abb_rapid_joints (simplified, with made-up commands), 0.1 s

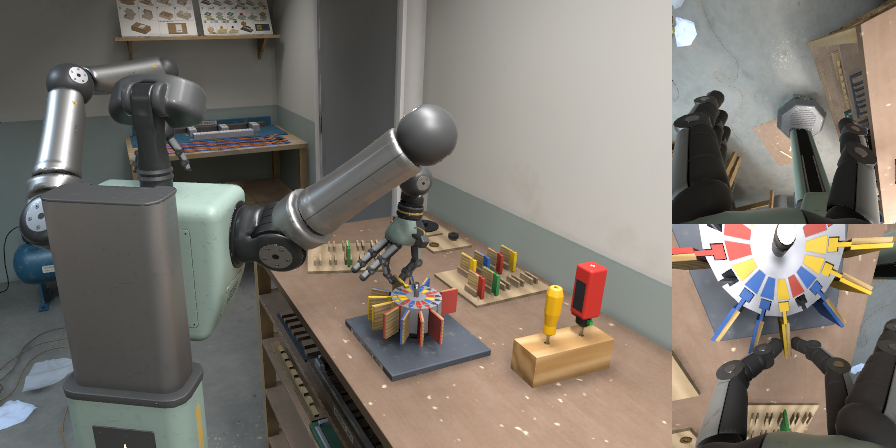R joints 23 132 -26 130 -67 39 -2, 280 -473 115, -10 13 -99, -49 86 16, 7, tips 0 -10 144, 23 104 128, 0 15 147, -23 104 128. L joints 143 15 -142 68 -84 58 -148, 606 235 279, 0 0 -100, 0 -100 0, 126, tips 0 76 145, 23 -74 147, 0 -74 147, -23 -74 147. Torso joints 632. Base. Camera -878 -490 678, 93 13 -35, 14 -99 -1
T_ROB_R: MoveAbsJ [23.1,132.3,-26.0,130.1,-67.1,39.1,-2.2], v10, fine, tool0;
T_ROB_R: g_MoveTo 7.1;
T_ROB_R: Set_thumb [0.0,-10.0,144.3];
T_ROB_R: Set_index [23.0,103.8,128.0];
T_ROB_R: Set_middle [0.0,14.8,147.1];
T_ROB_R: Set_ring [-23.0,103.8,128.0];
T_ROB_L: MoveAbsJ [142.6,14.9,-142.1,68.2,-83.6,57.5,-147.6], v10, fine, tool0;
T_ROB_L: g_MoveTo 126.1;
T_ROB_L: Set_thumb [0.0,75.7,144.9];
T_ROB_L: Set_index [23.0,-74.1,146.5];
T_ROB_L: Set_middle [0.0,-74.1,146.5];
T_ROB_L: Set_ring [-23.0,-74.1,146.5];
Set_torso [631.6];
Set_base [0.0,0.0,0.0];

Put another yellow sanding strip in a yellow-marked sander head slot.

T_ROB_R: MoveAbsJ [23.0,135.3,-25.4,127.6,-67.9,42.8,-5.1], v150, fine, tool0;
T_ROB_R: g_MoveTo 14.3;
T_ROB_R: Set_thumb [0.0,-14.0,144.2];
T_ROB_R: Set_index [23.0,103.4,128.4];
T_ROB_R: Set_middle [0.0,18.0,147.1];
T_ROB_R: Set_ring [-23.0,103.4,128.4];
T_ROB_L: MoveAbsJ [142.6,15.0,-142.0,68.4,-83.6,57.4,-147.5], v10, fine, tool0;
Set_base [-0.1,0.0,0.0];
